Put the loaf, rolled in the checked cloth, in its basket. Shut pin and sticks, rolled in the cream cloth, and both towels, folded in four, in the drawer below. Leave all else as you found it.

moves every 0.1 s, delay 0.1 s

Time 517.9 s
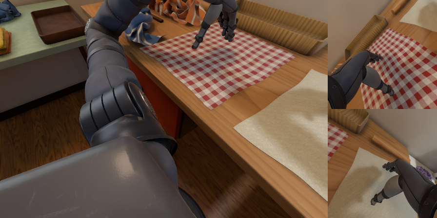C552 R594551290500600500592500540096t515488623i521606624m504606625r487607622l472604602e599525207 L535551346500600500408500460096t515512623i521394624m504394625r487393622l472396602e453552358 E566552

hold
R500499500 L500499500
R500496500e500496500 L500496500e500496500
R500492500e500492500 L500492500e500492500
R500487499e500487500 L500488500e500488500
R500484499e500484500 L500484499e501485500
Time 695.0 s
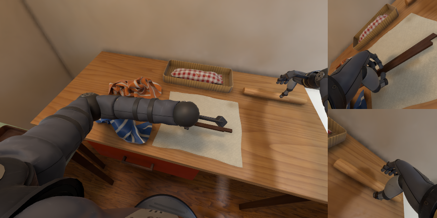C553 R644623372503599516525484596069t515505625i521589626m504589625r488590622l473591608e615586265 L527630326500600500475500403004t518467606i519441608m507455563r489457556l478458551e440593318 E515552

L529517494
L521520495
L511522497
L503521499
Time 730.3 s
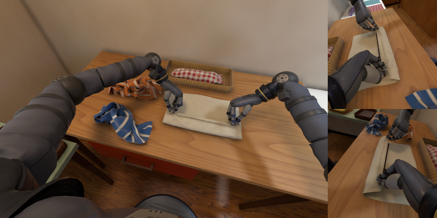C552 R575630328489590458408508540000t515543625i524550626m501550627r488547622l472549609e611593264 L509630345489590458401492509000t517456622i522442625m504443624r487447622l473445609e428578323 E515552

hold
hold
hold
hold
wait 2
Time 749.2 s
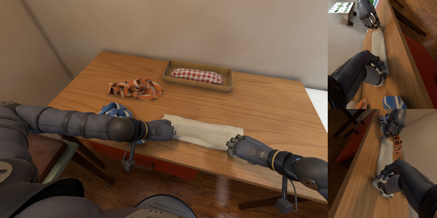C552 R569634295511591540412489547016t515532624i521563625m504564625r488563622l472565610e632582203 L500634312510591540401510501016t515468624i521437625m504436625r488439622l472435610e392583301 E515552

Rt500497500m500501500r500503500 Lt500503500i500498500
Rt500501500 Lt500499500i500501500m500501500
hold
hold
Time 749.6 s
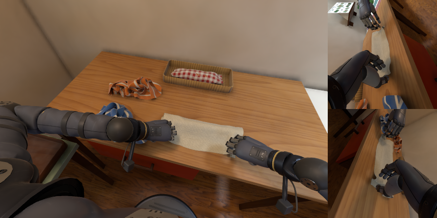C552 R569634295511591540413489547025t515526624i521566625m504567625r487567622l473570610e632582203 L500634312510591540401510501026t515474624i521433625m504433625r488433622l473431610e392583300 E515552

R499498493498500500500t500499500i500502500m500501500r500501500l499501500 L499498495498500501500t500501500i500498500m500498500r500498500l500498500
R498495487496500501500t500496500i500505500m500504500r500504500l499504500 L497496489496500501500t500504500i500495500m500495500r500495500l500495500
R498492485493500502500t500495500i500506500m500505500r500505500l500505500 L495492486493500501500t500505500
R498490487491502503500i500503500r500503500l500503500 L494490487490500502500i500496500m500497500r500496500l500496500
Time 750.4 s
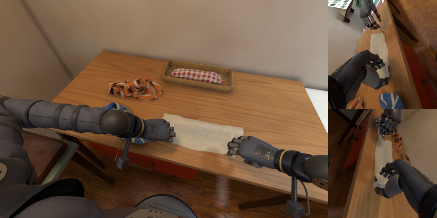C552 R568628290507597525419491558040t515519625i521575625m504575625r487575622l473577610e634577203 L497628307506597525400507498036t515479624i521427625m504428625r488427622l473425610e390578301 E515552

R497487512495513504500t500494500i500505500m500505500r500506500l500505500 L492489504494497501500t500501500m500499500
R497488513494513504500t500497500i500503500m500503500r500503500 L491489505494498501500t500502500i500499500m500499500l500499500
R497490514494513504500t500494500i500506500m500506500r500506500l500505500 L491490506493498501500m500499500
R496493514495513504500t500497500i500503500m500503500r500503500l500503500 L491490506494497501500i500499500m500499500r500499500l500499500
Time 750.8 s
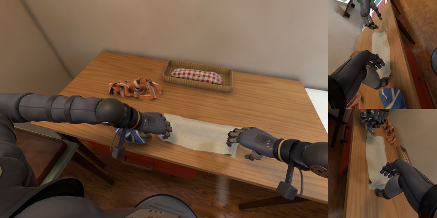C552 R566622295505599515432492573051t515514625i521580625m504580625r487581622l473583610e631585208 L493623308504599516400505493039t515480624i521426625m504426625r488426622l473424610e388572301 E515552

R495496513496514503500t500495500i500505500m500505500r500505500l500504500 L491491505495497501500
R494497512497514502500 L491492505496497501500m500499500
R493498512498514502500t500496500i499504500m500504500r500504500l500503499 L492492505498497500500
R492499513499515501500t500496500i499503500m500503500r500503500l500502499 L491493506498497500500t500501500r500499500l500499500
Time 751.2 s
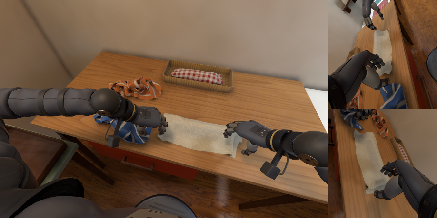C552 R564621300503600509449494586061t515509625i521585625m504585625r487586622l472588610e627594217 L489620310502600509401503488040t515481624i521425625m504425625r488425622l473423610e385568299 E515552

R491499513499515501500i500503500m500503500r500503500l500503499 L491493506498497500500
R489498514499514501500t500496500i500503500m500503500r500503500l500504499 L491493508498497501500i500499500
R488499515499514501500 L491493508499497501500
R488499515499515501500t500497500i500503500m500503500r500503500l500502499 L490493508499497500500m500499500l500499500
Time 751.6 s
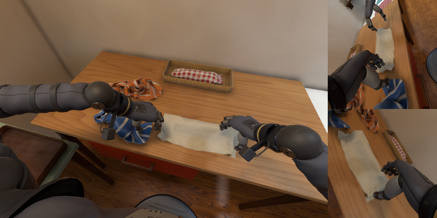C552 R560620306503600507468495595069t515504625i521589625m504589625r487590622l473592608e621603226 L485617313501600507401502484041t515481624i521425625m504425625r488424622l473423610e382566296 E515552

R487499515499515501500 L490493508498497500500
R485499516499514501500t501497500i500503500m500503500r500503500l500502499 L490494509498498500500t500501500i500499500r500499500
R484499517498514501500 L490495510498498500500
R483500517498514501500t500497500i500503500m500503500r500503500l499505498 L490495510498497500500
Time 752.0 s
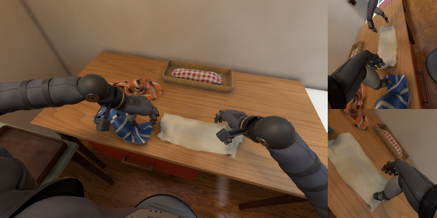C552 R554620313502600504490496599076t515501625i521592625m504592625r487593622l473591608e611611239 L481614317501600505402502480043t515482624i521424625m504424625r488424622l472422610e380563293 E515552

R482500518499515501500l499505498 L490495511498497501500
R482499518499515500500t500497500i500503500m500503500r500503500l499505498 L490495511498497501500t500501500m500499500l500499499
R482499517499514500500 L490496510499497500500
R482500515499512501500t500498500m501502500l499504498 L490497510499497500500l500499500
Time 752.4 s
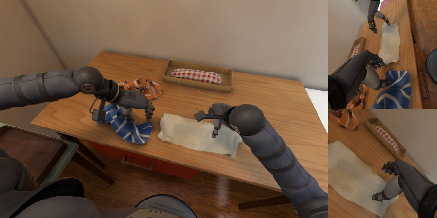C552 R547620320502600501512499599082t515498625i521596625m503595625r487596622l473595607e599615252 L477612321500600502403500476044t515483624i521424625m504424625r488423622l472421609e378562291 E515552

R485500512499509501500i500501500 L492498508
R490499509500507500500m500501500 L495498505499499501500
R496499505 L498499502
R499500501
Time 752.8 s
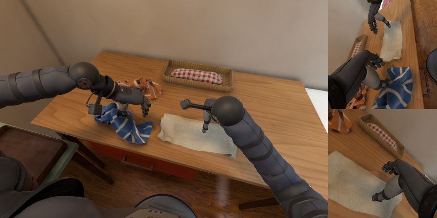C553 R541620325501600500524500597085t515497625i521597625m504597625r487597622l473595607e590615260 L474611324499600500404500473044t514483624i521424625m504423625r488423622l472421609e377561289 E515552

hold
hold
R500503501r500501500 L500500500
R499507502499500501500t500499500i500501500m500501500r500502500
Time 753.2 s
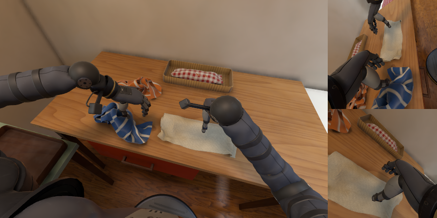C552 R541620325501600500524499597085t515497625i521597625m504597625r487597622l473595607e589615260 L474611324499600500404499473044t514483624i521424625m504423625r488423622l472421609e377561289 E515552

R498512502
R498516503t500498500i500502500m500502500r500502500l499505498
R499519503i500501500
R499519502i500501500
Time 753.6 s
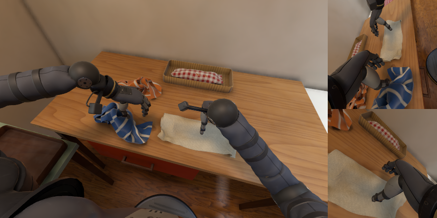C552 R540625326500600499524501597088t515495625i521599625m504598625r487599622l472597606e589617258 L474611324499600500404499473044t514483624i521424625m504423625r488423622l472421609e377561289 E515552

R499520501
R499519500
R500519500
R500517500
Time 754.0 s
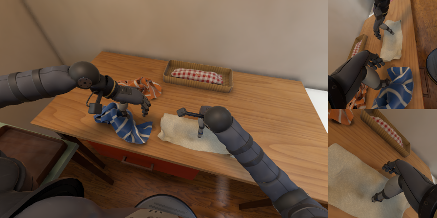C552 R540634326500600499524501597090t515494625i521599625m504599625r487599622l472600605e589619254 L474611324499600500404499473044t514483624i521424625m504423625r488423622l472421609e377561289 E515552

R500514500
R500509499
R500505500
hold
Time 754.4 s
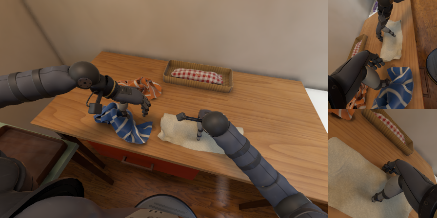C552 R540639326500600499524501597090t515494625i521599625m504599625r487599622l472600605e589621251 L474611324499600500404499473044t514483624i521424625m504423625r488423622l472421609e377561289 E515552

R500500500
hold
R500499500500500501500t500503500i500495500m500496500r500497500l501497502
Rt500504500i500494500m500495500r500496500l501496502
Rt500504500r500496500
Rt500501500i500499500m501500500r500497500l500498501
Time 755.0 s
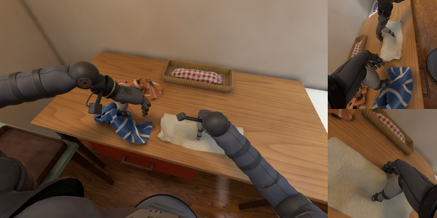C552 R540639327499600499524501597083t515497625i521595625m504596625r487597622l472597606e589621251 L474611324499600500404499473044t514483624i521424625m504423625r488423622l472421609e377561289 E515552

Rt500506501i500496501m500498500
Rt500502500i500499500m500499500
Rt500505501i500496501m500498500r500494500l500495502
Rt500499499i500498500m500497500r500497500l500497501
